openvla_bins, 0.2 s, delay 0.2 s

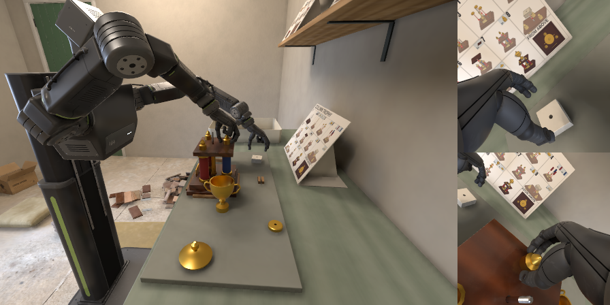R -8 -46 768, -1 93 37, 100 3 -5, 28, tips 12 19 104, 20 58 105, 5 59 104, -8 34 48, -18 34 44. L 140 -20 1005, -1 96 29, -97 -8 21, 63, tips 12 -1 105, 20 -77 105, 5 -77 106, -8 -34 56, -18 -33 50. Base. Camera 440, 0 -93 -37

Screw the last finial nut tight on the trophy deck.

128 127 128 129 51 96 97 128 128 128 128 128 128 128 129 128 128 128 130 128 128 128 128 128 128 128 128 128 200 128 128 128 128 128 128 128 128 128 128 128 128 128 128 128 128 128 128
